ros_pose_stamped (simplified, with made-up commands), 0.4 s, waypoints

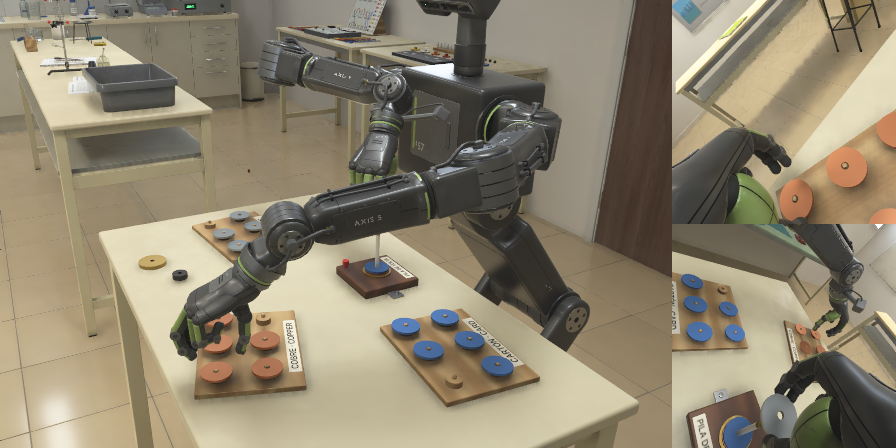R 303 117 155, 2 2 -100, 77 64 3, 40, tips 15 18 124, 24 74 125, 6 74 125, -10 41 60, -22 40 54. L 684 285 59, 1 -3 -100, -94 35 -2, 55, tips 15 -11 124, 24 -81 126, 6 -82 125, -9 -40 66, -21 -39 59. Base. Camera 907 1089 605, -43 -81 -39, -89 46 0
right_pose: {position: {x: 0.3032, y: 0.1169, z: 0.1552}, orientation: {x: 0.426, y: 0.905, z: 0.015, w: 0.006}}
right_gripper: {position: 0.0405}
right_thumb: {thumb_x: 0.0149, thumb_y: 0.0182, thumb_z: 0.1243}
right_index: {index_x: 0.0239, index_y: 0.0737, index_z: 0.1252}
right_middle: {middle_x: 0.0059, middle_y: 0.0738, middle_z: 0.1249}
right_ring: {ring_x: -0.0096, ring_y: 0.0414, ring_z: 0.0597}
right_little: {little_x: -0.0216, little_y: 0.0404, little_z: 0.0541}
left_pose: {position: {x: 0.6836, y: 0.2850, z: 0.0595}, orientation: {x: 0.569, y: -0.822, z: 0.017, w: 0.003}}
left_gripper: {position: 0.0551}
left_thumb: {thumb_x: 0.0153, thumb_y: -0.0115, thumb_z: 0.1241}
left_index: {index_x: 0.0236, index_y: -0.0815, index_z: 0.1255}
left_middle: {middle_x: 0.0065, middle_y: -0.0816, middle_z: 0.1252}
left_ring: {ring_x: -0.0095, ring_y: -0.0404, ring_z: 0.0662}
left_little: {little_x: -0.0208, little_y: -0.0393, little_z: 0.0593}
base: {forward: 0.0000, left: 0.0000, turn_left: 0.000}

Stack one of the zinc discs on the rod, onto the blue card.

right_pose: {position: {x: 0.3029, y: 0.1170, z: 0.1556}, orientation: {x: 0.426, y: 0.905, z: 0.016, w: 0.006}}
right_gripper: {position: 0.0260}
right_thumb: {thumb_x: 0.0157, thumb_y: 0.0223, thumb_z: 0.1240}
right_index: {index_x: 0.0234, index_y: 0.0723, index_z: 0.1249}
right_middle: {middle_x: 0.0059, middle_y: 0.0710, middle_z: 0.1243}
right_ring: {ring_x: -0.0096, ring_y: 0.0415, ring_z: 0.0596}
right_little: {little_x: -0.0214, little_y: 0.0404, little_z: 0.0540}
left_pose: {position: {x: 0.6870, y: 0.2865, z: 0.0592}, orientation: {x: 0.573, y: -0.820, z: 0.017, w: -0.001}}
left_gripper: {position: 0.0553}
left_thumb: {thumb_x: 0.0155, thumb_y: -0.0110, thumb_z: 0.1241}
left_index: {index_x: 0.0236, index_y: -0.0816, index_z: 0.1256}
left_middle: {middle_x: 0.0065, middle_y: -0.0817, middle_z: 0.1252}
left_ring: {ring_x: -0.0095, ring_y: -0.0406, ring_z: 0.0662}
left_little: {little_x: -0.0206, little_y: -0.0393, little_z: 0.0593}
base: {forward: 0.0001, left: 0.0000, turn_left: 0.000}
